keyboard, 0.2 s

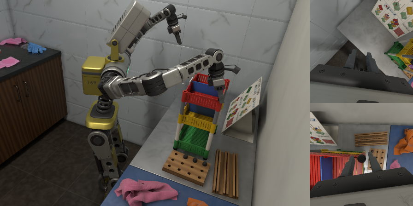R 354 553 992, 35 93 -4, -12 0 -99, 40. L 201 493 1593, 42 91 7, 16 0 -99, 30. Base. Camera 936, 4 52 85, 100 -9 0

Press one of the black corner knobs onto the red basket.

R> w1 z10
